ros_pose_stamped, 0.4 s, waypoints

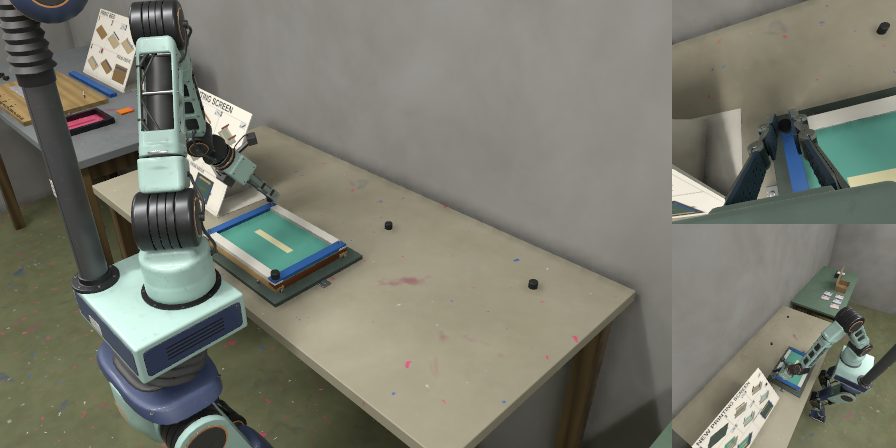R 464 317 83, 65 0 -76, 0 -100 0, 19. Base. Camera -372 -919 879, 56 65 -52, 74 -67 -4
pose: {position: {x: 0.4639, y: 0.3165, z: 0.0829}, orientation: {x: 0.939, y: 0.001, z: 0.344, w: 0.001}}
gripper: {position: 0.0192}
base: {forward: 0.0000, left: 0.0000, turn_left: 0.000}

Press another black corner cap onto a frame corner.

pose: {position: {x: 0.4643, y: 0.3162, z: 0.0734}, orientation: {x: 0.939, y: 0.000, z: 0.343, w: 0.000}}
gripper: {position: 0.0001}
base: {forward: 0.0000, left: 0.0001, turn_left: 0.000}
